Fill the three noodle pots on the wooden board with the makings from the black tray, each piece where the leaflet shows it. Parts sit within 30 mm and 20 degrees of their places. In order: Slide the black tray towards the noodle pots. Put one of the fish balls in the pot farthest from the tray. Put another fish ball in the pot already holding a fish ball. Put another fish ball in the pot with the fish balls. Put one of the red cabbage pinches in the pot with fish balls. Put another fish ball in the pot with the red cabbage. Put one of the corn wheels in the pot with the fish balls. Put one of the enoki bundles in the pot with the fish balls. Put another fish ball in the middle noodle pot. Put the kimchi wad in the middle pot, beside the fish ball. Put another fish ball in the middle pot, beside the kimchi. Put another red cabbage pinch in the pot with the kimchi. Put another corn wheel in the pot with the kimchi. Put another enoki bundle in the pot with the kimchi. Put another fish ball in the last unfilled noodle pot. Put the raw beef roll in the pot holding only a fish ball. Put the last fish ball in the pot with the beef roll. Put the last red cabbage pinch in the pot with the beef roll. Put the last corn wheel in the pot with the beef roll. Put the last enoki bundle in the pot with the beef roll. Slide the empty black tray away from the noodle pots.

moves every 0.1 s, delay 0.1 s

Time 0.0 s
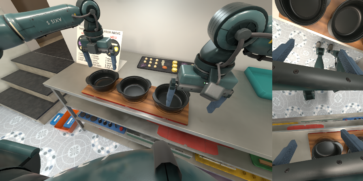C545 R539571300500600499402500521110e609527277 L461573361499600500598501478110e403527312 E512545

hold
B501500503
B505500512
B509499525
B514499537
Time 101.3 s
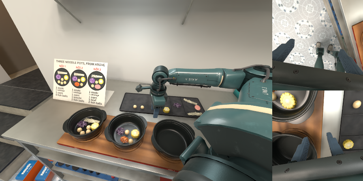C535 R526607349500600500499500600045e595546323 L374577285500600499580501560110e374531210 E462535

R545507531500513499500
R545508532500513500500
R545508532501513500500
R545508532501513500500
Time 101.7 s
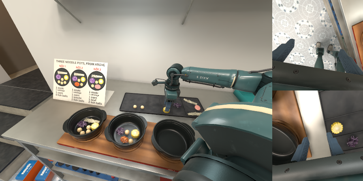C535 R545610362500600500518500598045e602545315 L374577285500600499580501560110e374531210 E462535

R545509531500514500500
R546509531500514499500
R546508532501513499500
R544508532501512500500
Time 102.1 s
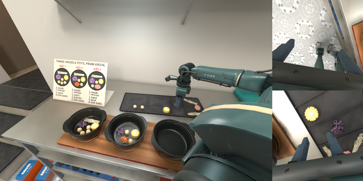C535 R565614375500600500537500593045e604545313 L374577285500600499580501560110e374531210 E462535

R545508532500512500500
R545509531500512500500
R545508531501511499500
R542508529501510499500
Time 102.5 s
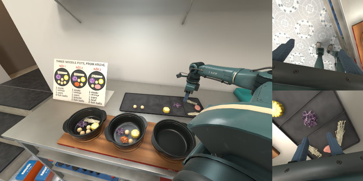C535 R584617389500600500553500585045e601545316 L374577285500600500580501560110e374531210 E462535

R537507527501508499500
R526505519500506499500
R511502510
R502500503501500500500
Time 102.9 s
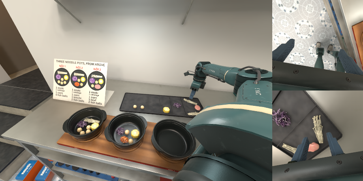C535 R598620398500600500562500578045e594548324 L374577285500600499580501560110e374531210 E462535

hold
hold
R500512499500500500489
R500523499
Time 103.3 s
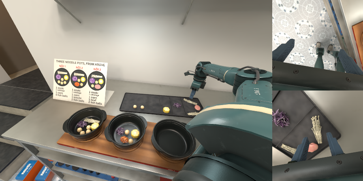C535 R598620398500600501562499578045e593548325 L374577285500600499580501560110e374531210 E462535

R500526499
R500523500
R500519500
R500515500
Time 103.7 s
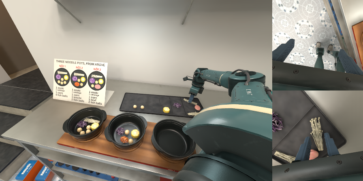C535 R599631398500600500562500578034e591551326 L374577285500600499580501560110e374531210 E462535

R500508500
hold
hold
R500501500500500500479
hold
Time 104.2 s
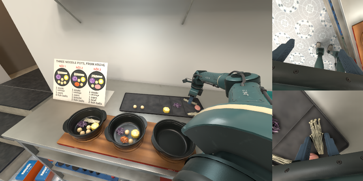C535 R599634398500600500562500578034e590553327 L374577285500600499580501560110e374531210 E462535

hold
hold
hold
hold
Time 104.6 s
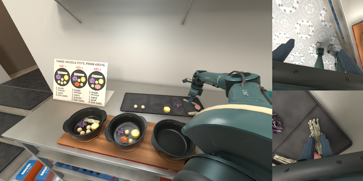C535 R598634398500600500562500578016e590553328 L374577285500600499580501560110e374531210 E462535

R498493499
R495478497
R486469492500499500500
R473472485499497500500
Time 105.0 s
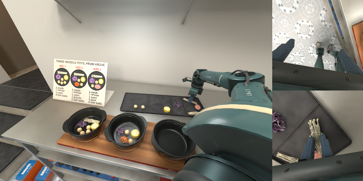C535 R597630397500600500562500578016e592551326 L374577285500600499580501560110e374531210 E462535

R461480479499495500500
R455486476500495500500
R452490475500495501500
R452492475499495501500
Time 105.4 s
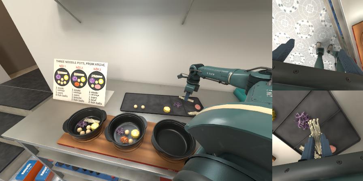C535 R583620389501600500557499582015e599546318 L374577285500600499580501560110e374531210 E462535

R452492474499494500500
R452492474499494500500
R452492474500494501500
R452493474500494501500
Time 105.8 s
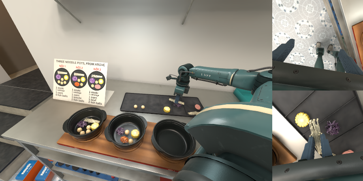C535 R562616379501600500550499587015e601545316 L374577285500600499580501560110e374531210 E462535

R452493474499494500500
R452492474499494500500
R452492474499493500500
R452492474500493500500
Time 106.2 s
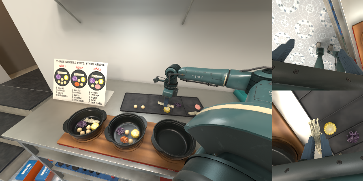C535 R542613368501600500542499591015e598546320 L374577285500600499580501560110e374531210 E462535

R452492475500494501500e481503519
R453492475499494501500e477500521
R452492475499494500500e472502522
R452494474500494500500e469505522
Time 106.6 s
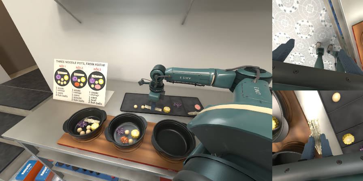C535 R521610357500600500533500594015e590547328 L374577285500600499580501560110e374531210 E462535

R452498474500495500500e465505522
R453503474500495500500e461506521
R457511477500495500500e462506518
R466522482e470511512
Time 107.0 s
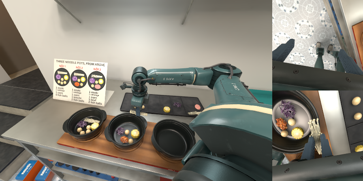C535 R501609347501600501526499597015e575549337 L374577285500600499580501560110e374531210 E462535

R479530490500498501500e479514506
R491535495e489514502
R498533499e496512500
R500526500500500500500e497508500
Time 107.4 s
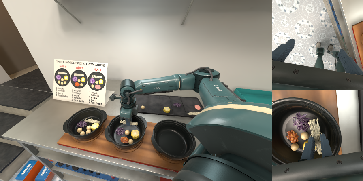C535 R491621341500600500522500597015e565555341 L374577285500600499580501560110e374531210 E462535

R500517500
hold
hold
hold
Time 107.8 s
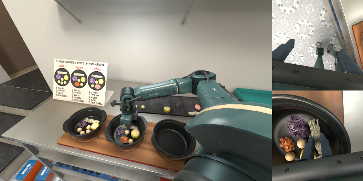C535 R491628341500600500522500597016e564557341 L374577285500600500580501560110e374531210 E462535

R501500500500500500508
hold
hold
hold
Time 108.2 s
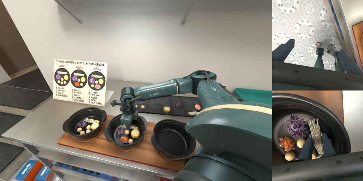C535 R491628341500600500522500597023e564557341 L374577285500600499580501560110e374531210 E462535

R500493500
R500481500
R500468500
R500460500
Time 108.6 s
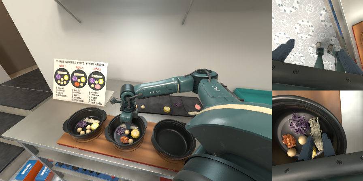C535 R491623341500600500522500597023e565556341 L374577285500600499580501560110e374531210 E462535

R500460500
R500465500
R500476500
R500489500
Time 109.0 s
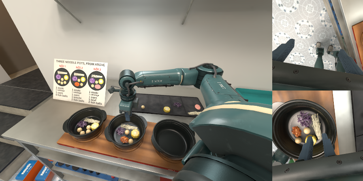C535 R491607341500600501522499597023e566551341 L374577285500600499580501560110e374531210 E462535

hold
hold
B499500498
B491499489
B479498472
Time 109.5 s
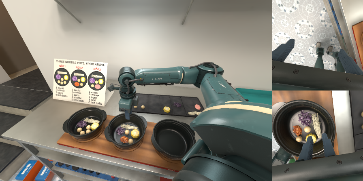C535 R491606341500600500522500597023e566550341 L374577285500600499580501560110e374531210 E462535

B466498456
B460498448
B462498450
B473498463
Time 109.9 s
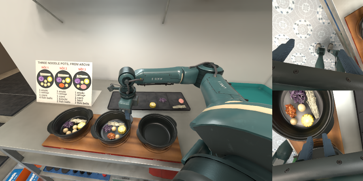C535 R491606341500600500522500597023e566550341 L374577285500600499580501560110e374531210 E462535

B487499482
hold
hold
hold
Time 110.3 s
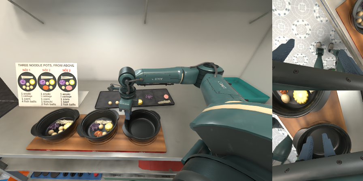C535 R491606341500600501522499597023e566550341 L374577285499600499580501560110e374531210 E462535

hold
hold
hold
R491501513500506500512
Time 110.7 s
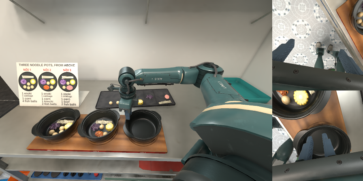C535 R491606341500600500522500597023e566550341 L374577285500600499580501560110e374531210 E462535

R482501526501513501500
R477502532501517502500
R477502532502518502500
R478502531502519502500
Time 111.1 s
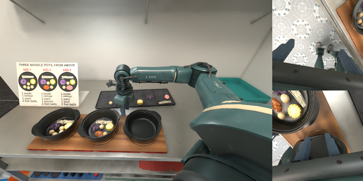C535 R485606350499600501537499593035e560550343 L374577285500600499580501560110e374531210 E462535

R478501530501519502500
R479501530501519502500
R479501530502519502500
R480501529502518503500
